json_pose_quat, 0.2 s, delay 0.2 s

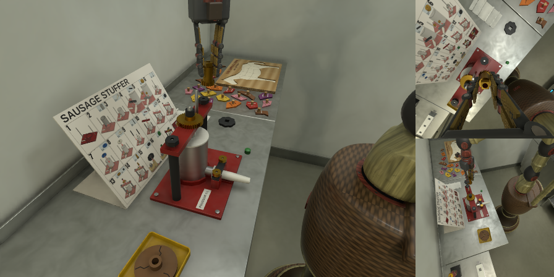R 549 73 330, -1 0 -100, -59 -81 1, 26. Camera 185 618 560, 45 -68 -58, -83 -56 2
{"arm": {"position": [0.549, 0.073, 0.330], "rotation": [0.002, 0.951, -0.308, -0.003], "gripper": 0.026}}

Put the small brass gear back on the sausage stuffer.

{"arm": {"position": [0.564, 0.110, 0.335], "rotation": [0.003, 0.964, -0.265, -0.002], "gripper": 0.017}}
